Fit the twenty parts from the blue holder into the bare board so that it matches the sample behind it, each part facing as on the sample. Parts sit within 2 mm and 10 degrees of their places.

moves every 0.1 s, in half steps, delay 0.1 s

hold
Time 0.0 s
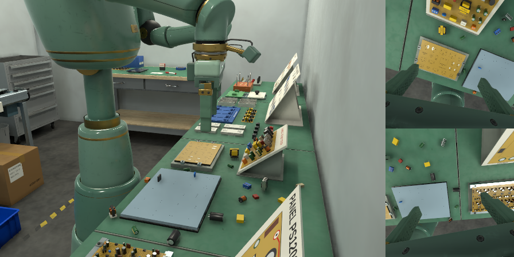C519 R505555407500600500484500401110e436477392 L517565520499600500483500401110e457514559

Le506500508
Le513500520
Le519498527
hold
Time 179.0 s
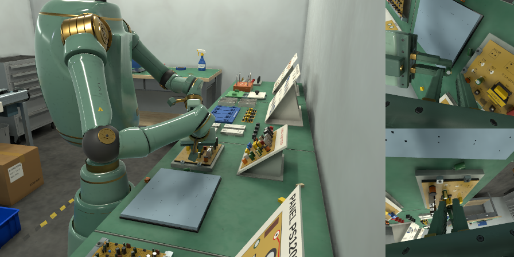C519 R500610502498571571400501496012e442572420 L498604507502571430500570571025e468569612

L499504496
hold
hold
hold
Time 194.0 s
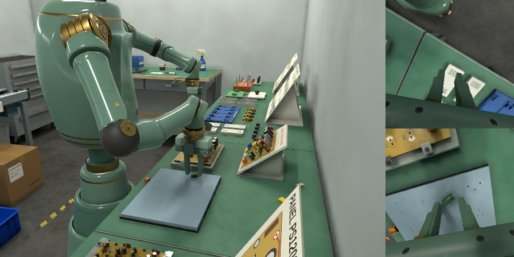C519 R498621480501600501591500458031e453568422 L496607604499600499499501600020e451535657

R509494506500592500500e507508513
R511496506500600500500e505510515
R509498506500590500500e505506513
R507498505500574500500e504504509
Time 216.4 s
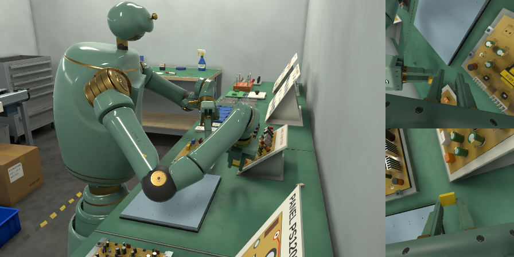C519 R527615485499586552596515477025e472603424 L510605506502571430496570571022e492594609

R417474591540460475500e450564543 L499500496
R431478578534468476500e455556547
R454484553523478483500e469538535
R498500500500500500500
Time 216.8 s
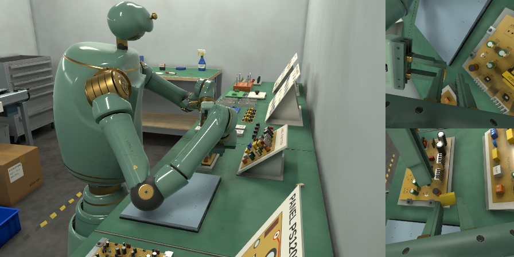C519 R516612496498576565600506496025e466611429 L510605506502571429496571571022e492594609

R498496500500500498500
hold
hold
hold
R500502498
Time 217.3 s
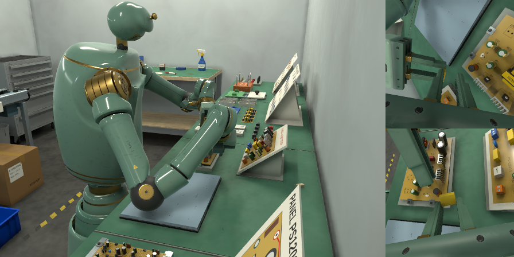C519 R516611497499576565600505496025e466611429 L510605506502571429496571571022e492594609

hold
Re491496506 L500500500e492496500
Re486492511 Le486492501
Re481488516 L498500500e482486500
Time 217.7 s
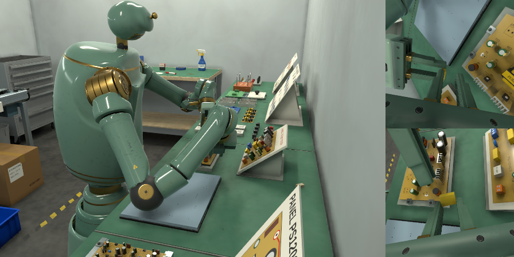C519 R516612496499576565600505496025e464610430 L510605506502571429496571571022e491593609

R500502500e479486519 Le478484501
Re476482522 L500502500e475482499
Re474480524 Le473478498
Re472476524 Le471476498
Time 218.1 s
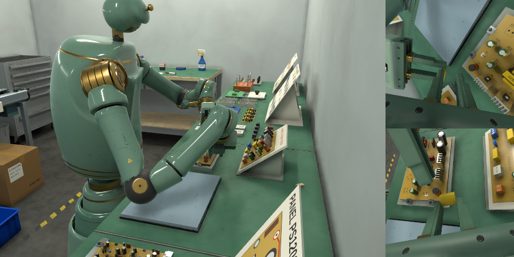C519 R516612496499576565600505496025e460607434 L510605506502571429496571571022e486590609

Re473474526 Le471474498
Re475474528 Le471474498
Re475474528 Le473474498
R500498500e477472525 Le474472495
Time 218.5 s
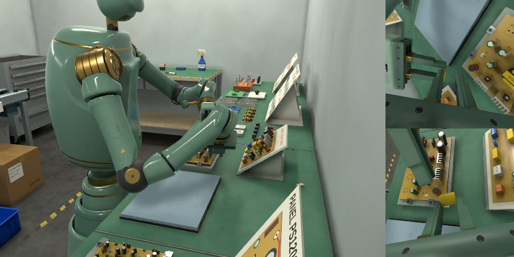C519 R516612496498576565600505496025e454601440 L510605506502571429496571571022e480584609

Re480472523 Le476474495
Re482476520 L500498500e481476496
R498498500e485480517 Le485480497
Re489482515 L500496500e487482497
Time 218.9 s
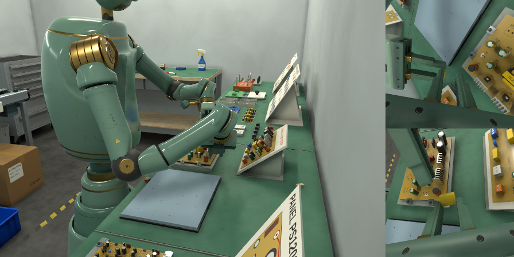C519 R516612496499576565600505496025e451596444 L510605506502571429496571571022e476579608

Le491488498
hold
hold
hold
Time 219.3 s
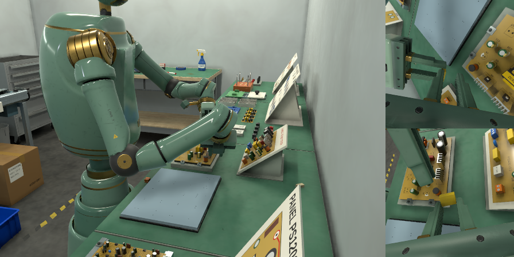C519 R516612496499576565600505496025e450594446 L510605506502571429496571571022e475577607

hold
hold
hold
R494498501502500500500 L496498501
R487496505503498497500 L490496502
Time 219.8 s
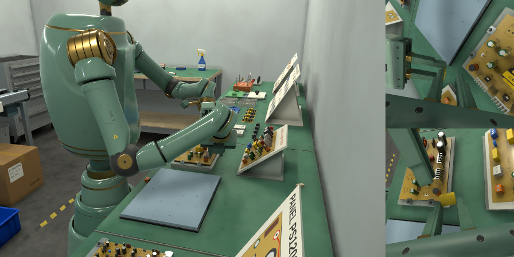C519 R516612497499576565600505496025e450595445 L510605506502571429496571571022e475577608

R470494511505494497500 L476496503
R452494516507492496500 L464494504
R445494518509490496500e452510504 L460494504
R447494520509490494500 L464494504
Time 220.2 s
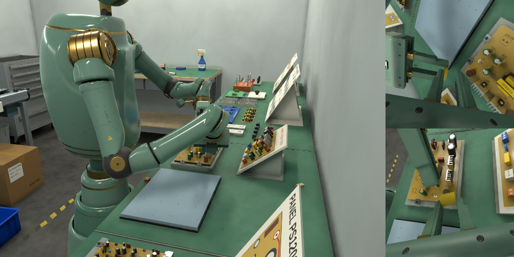C519 R508611499498572569600502501025e442596445 L504604507502571429496571571022e473578610

R460496515507494496500 L477498499
R477498509504496499500 L489506496
R493498504502498500500 L496506493
L499504494
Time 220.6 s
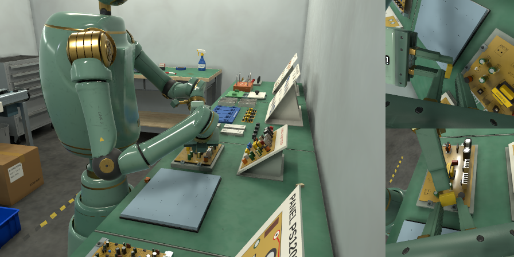C519 R502610501497570571600500504025e438597446 L501605506502571429496571571022e471579610

hold
hold
hold
L500500498
L500502498
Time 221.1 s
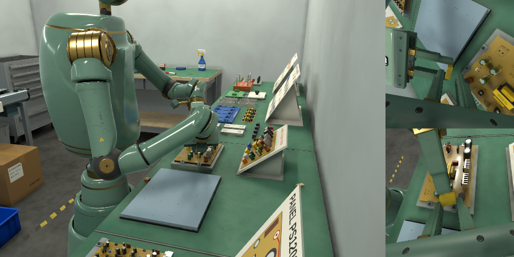C519 R502610501497570571600500504025e438597446 L501605506502571429496571571022e471579610

L501504494
L500504492
L500504492
L500506492500498498500
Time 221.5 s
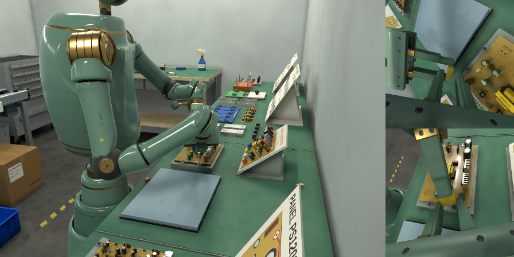C519 R502610501497570571600500504025e438597446 L501606504502571429496571571022e472579608

L500508492
L498508492
L500506492
L500506492
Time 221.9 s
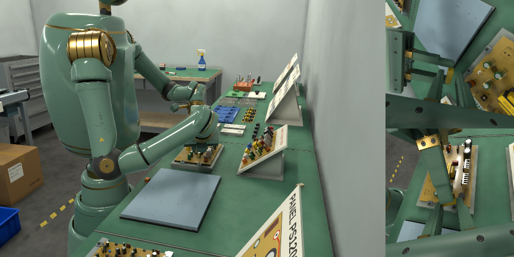C519 R502610501497570571600500504025e438597446 L501608502503571429496571571022e471581607

L499504494
L500502498
hold
hold
L498500500500500500484
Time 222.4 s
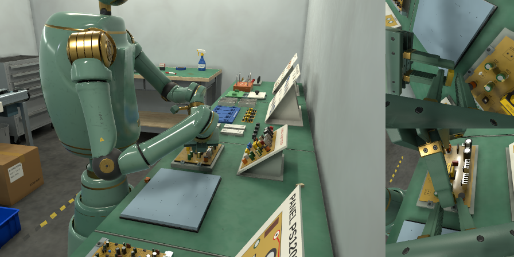C519 R502610501497570571600500504025e438597446 L501608502503571429496571571022e471581606

hold
hold
hold
hold
L500498500500500500504
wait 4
R500500500500500500515
R500500500500500500509
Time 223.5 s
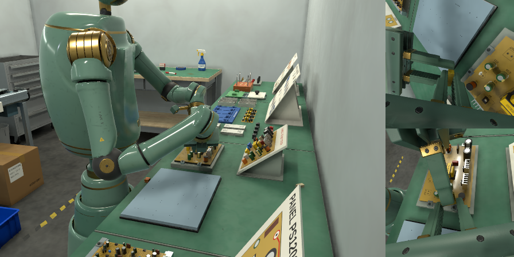C519 R502610501497570571600500504025e438597446 L501608502503571429496571571009e471581606

hold
R498498500
R498496498 L498498502
R499496496 L499498504
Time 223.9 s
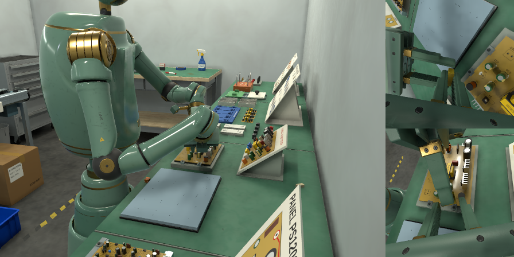C519 R502610501497570571600500504034e438597446 L501608502503571429496571570009e471581606

R501494494 L499496515506494507500
R500490490 L500494531514484517500
R500490492 L500498549524470528500
L500504567537452539500
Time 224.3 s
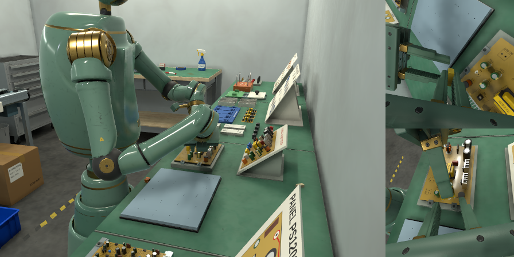C519 R502609500497570571600500504034e438596444 L501608506503575434485565574009e473578609

L499508582548436545500
R500500498 L500508588552428542500
R506502489498498498500 L501508590555424535500
R516504472491498498500 L501506592555420529500
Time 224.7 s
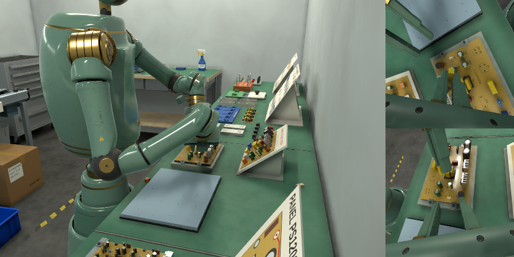C519 R502608499497570571600500504034e439596443 L501609523502593464435529571009e481567612

R532508448485496495500e528486476 L502514584549426520500
R546512421478494492500e538478467 L501528569542438514500
R557516402472492492500e547472461 L500540549530456508500
R561516395470492492500e551466462 L499546525517476503500
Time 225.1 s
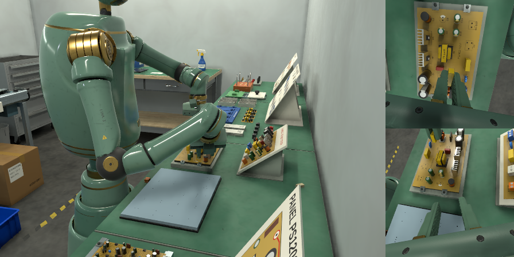C519 R510611487498578562600496508034e446592437 L501613539499600496407501536009e486560611

R563516392470490492500e551466471 L498542511508490500500
R563516392468490493500e549468479 L499528504
R565516392468490493500e550470487 L500512500
R565514392468490493500e551472497
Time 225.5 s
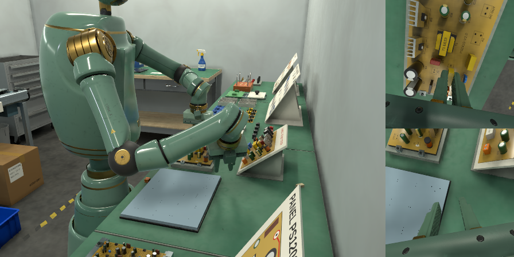C519 R523614464498590543598495517034e457585432 L501621541499600502404498529009e485562610

R564514390468490493500e550474506
R562514390466490495500e553472509
R563514392466490495500
R563514392466490495500
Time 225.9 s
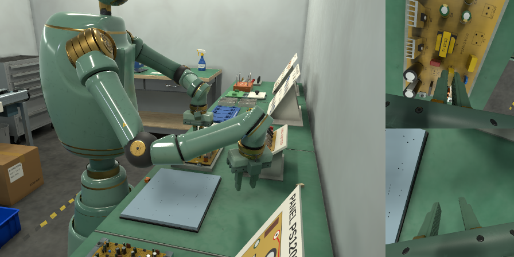C519 R536618442498597523597496526034e468578433 L501621541499600502404498529009e485563610

R557512402471490496500
R548510418474492495500
R533514442481494496500
R518522470
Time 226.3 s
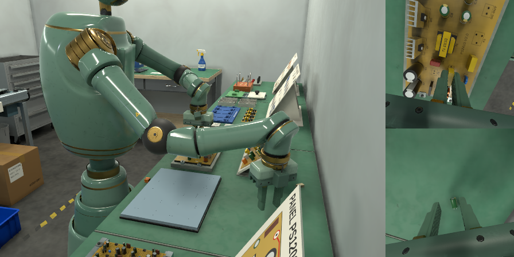C519 R548621423499600504595500533034e477570433 L501621541499600502404498529009e485562610

R506526489
R502522498497500497500
R500514500498500498500
hold
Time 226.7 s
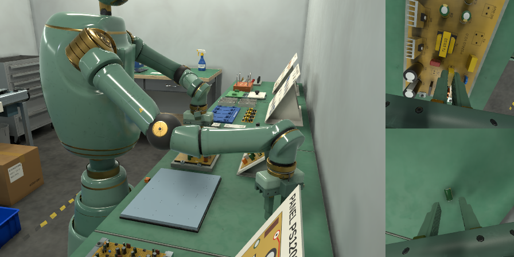C519 R549625421500600501594500534034e477570433 L501621541499600502404498529009e485562610

hold
hold
hold
L500502500
L500504500500498500500
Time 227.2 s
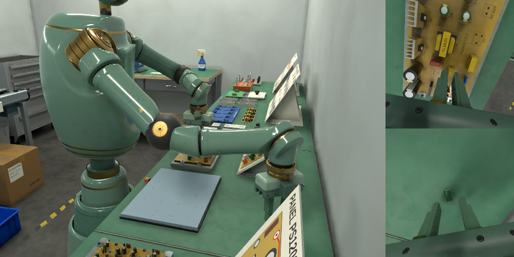C519 R549626421500600501594500533034e478570433 L501621541499600502404498529009e485563610

L498504500500496500500
L498502500
L498504500
L500504500
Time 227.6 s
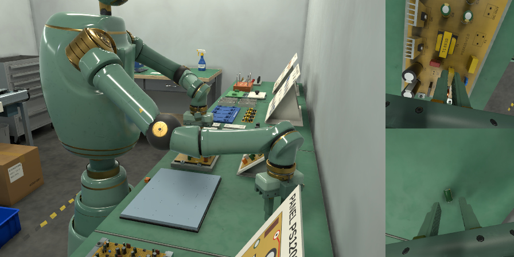C519 R549626421500600501594500533034e478570433 L501622541499600502404498527009e485563610

L500506500
L500506500
L500506500
hold
